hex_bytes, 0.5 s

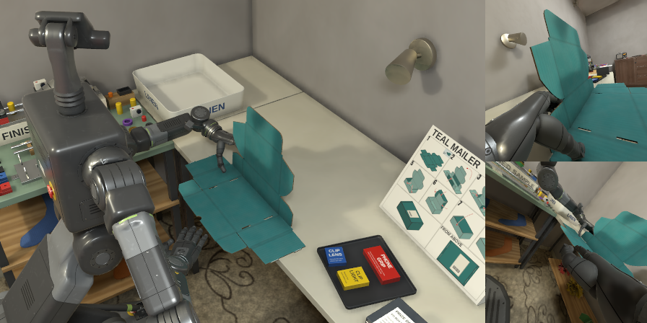R -193 1167 1066, 5 94 34, 14 -35 93, 42, tips 54 91 68, 27 144 97, 4 153 102, -17 145 98, -38 124 85. L -48 1111 1451, 23 74 -63, -84 47 25, 77, tips 23 -2 123, 21 -94 125, 4 -94 125, -12 -95 122, -28 -95 107. Base. Camera 1894, -1 60 80, 100 2 0

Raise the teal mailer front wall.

9749D09BC8067B88B88DF800800800800800800800800800800800800800800800800800800800800800103800800800800800800800800800800800800800800800800800800
